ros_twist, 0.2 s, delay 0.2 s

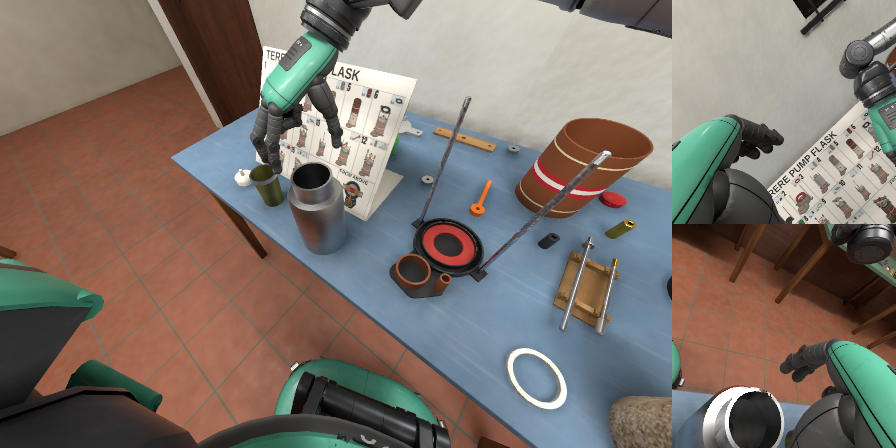R 436 177 240, 0 0 -100, -70 71 0, 87, tips 15 -4 124, 24 98 126, 6 98 125, -10 40 66, -21 39 60. L 432 370 471, 29 -21 -93, -76 54 -36, 96, tips 15 12 123, 21 -106 124, 4 -106 125, -13 -107 122, -28 -104 102. Base. Head 19 41. Camera 179 27 449, 53 24 -81, 31 -95 -8

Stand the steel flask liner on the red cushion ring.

right_twist: {linear: {x: 0.000, y: 0.000, z: 0.000}, angular: {x: 0.00, y: 0.00, z: 0.00}}
right_gripper: {position: 0.087}
right_thumb: {thumb_x: 0.000, thumb_y: 0.000, thumb_z: 0.000}
right_index: {index_x: 0.000, index_y: 0.000, index_z: 0.000}
right_middle: {middle_x: 0.000, middle_y: 0.000, middle_z: 0.000}
right_ring: {ring_x: 0.000, ring_y: 0.000, ring_z: 0.000}
right_little: {little_x: 0.000, little_y: 0.000, little_z: 0.000}
left_twist: {linear: {x: 0.000, y: 0.000, z: 0.000}, angular: {x: 0.00, y: 0.00, z: 0.00}}
left_gripper: {position: 0.096}
left_thumb: {thumb_x: 0.000, thumb_y: 0.000, thumb_z: 0.000}
left_index: {index_x: 0.000, index_y: 0.000, index_z: 0.000}
left_middle: {middle_x: 0.000, middle_y: 0.000, middle_z: 0.000}
left_ring: {ring_x: 0.000, ring_y: 0.000, ring_z: 0.000}
left_little: {little_x: 0.000, little_y: 0.000, little_z: 0.000}
cmd_vel: {linear: {x: 0.000, y: 0.000}, angular: {z: 0.00}}
head: {pan: 0.00, tilt: 0.00}
